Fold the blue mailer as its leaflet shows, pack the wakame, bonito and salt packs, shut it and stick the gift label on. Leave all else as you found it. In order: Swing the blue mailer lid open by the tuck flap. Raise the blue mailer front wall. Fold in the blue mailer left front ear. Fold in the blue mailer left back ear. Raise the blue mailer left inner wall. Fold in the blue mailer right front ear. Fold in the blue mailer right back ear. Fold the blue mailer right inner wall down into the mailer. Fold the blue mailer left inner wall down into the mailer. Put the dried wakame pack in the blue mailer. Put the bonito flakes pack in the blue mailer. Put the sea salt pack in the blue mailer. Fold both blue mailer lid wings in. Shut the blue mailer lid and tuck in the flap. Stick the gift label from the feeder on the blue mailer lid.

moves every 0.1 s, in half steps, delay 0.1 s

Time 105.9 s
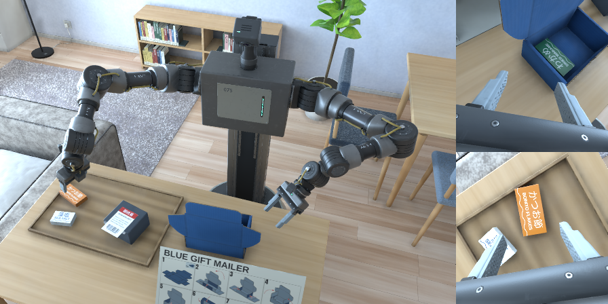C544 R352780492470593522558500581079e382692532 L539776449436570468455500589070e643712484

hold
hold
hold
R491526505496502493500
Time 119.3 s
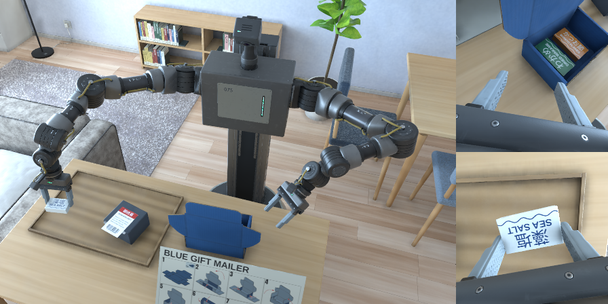C544 R343788472498598479401500511079e373707540 L539776449436570468455500589070e643712484

R507470513
R521444524
R560450525
R603474517499502501500
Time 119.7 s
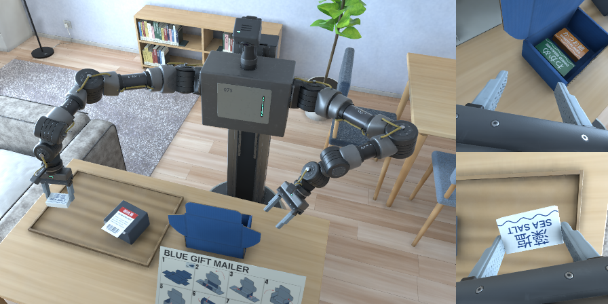C544 R346781475498598479401500511079e371704544 L539776449436570468455500589070e643712484

R629490507497504500500
R639494503
R646498504499504499500e503492497
R646498504499504499500e512486478
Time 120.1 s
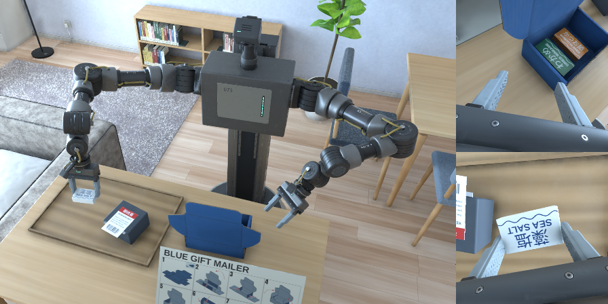C544 R372779476497597478401500513079e368702552 L539776449436570468455500589070e643712484

R644498506499502499500e519486462
R644498506499502499500e525486451
R646500504499504499500e535480438
R644500503499504499500e548472426
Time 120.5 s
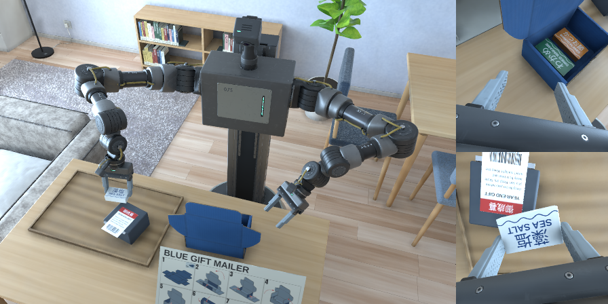C544 R402778477496597476401499516079e372699545 L539776449436570468455500589070e643712484

R646498504497504500500e564460416
R644498506e578458411
R640498504499502499500e589462411
R639500500499502499500e602472410
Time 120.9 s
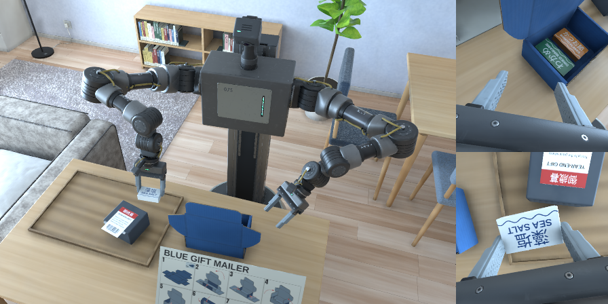C544 R432778478495596474402500518079e385692528 L539776449436570468455500589070e643712484

R633500491500502500500e611480413
R628504483501502499500e613488421
R624506470503502497500
R617508460
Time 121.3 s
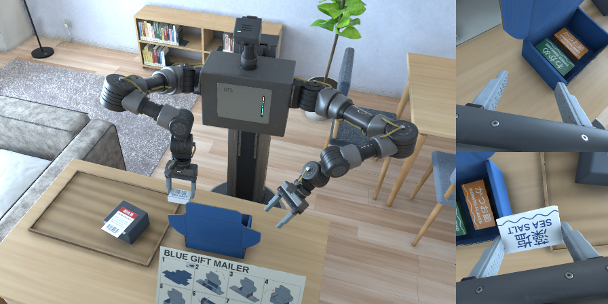C544 R460779476495597475402500520079e408687510 L539776449436570468455500589070e643712484

R611508454504500499500
R607510450504500499500
R603512448504500499500
R591518448504500499500e597518474
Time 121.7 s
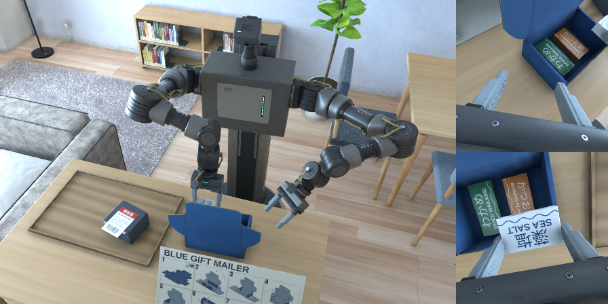C544 R483781466495597478402500521079e431690498 L539776449436570468455500589070e643712484

R557536456
R520554464
R498566477
R493568487
